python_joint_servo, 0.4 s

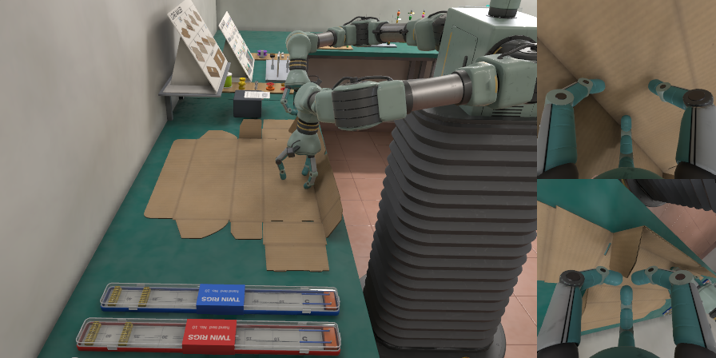R joints 70 60 -76 96 -105 88 94, 481 -286 897, -1 43 -90, -2 90 43, 14, tips 0 -15 133, 14 8 134, -13 7 133. L joints 82 12 -105 93 -130 87 60, 488 7 819, 10 0 -100, 99 2 10, 70, tips 0 43 145, 37 -21 145, -37 -22 145. Torso joints 370. Base. Camera 582 1081 1436, -1 -86 -50, -100 -1 2
right.servo_j([1.217, 1.054, -1.321, 1.681, -1.825, 1.542, 1.641])
right.gripper.move(0.014)
right.move_thumb(0.000, -0.015, 0.133)
right.move_index(0.014, 0.008, 0.134)
right.move_middle(-0.013, 0.007, 0.133)
left.servo_j([1.440, 0.217, -1.839, 1.625, -2.268, 1.514, 1.054])
left.gripper.move(0.070)
left.move_thumb(0.000, 0.043, 0.145)
left.move_index(0.037, -0.021, 0.145)
left.move_middle(-0.037, -0.022, 0.145)
torso.move(0.370)
base.move(0.000, 0.000, 0.000)

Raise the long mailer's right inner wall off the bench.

right.servo_j([1.258, 1.077, -1.318, 1.664, -1.811, 1.596, 1.594])
right.move_thumb(0.000, -0.015, 0.132)
right.move_index(0.013, 0.007, 0.133)
right.move_middle(-0.013, 0.008, 0.133)
left.servo_j([1.419, 0.216, -1.850, 1.624, -2.292, 1.498, 1.075])
left.gripper.move(0.076)
left.move_index(0.037, -0.030, 0.147)
left.move_middle(-0.040, -0.024, 0.147)
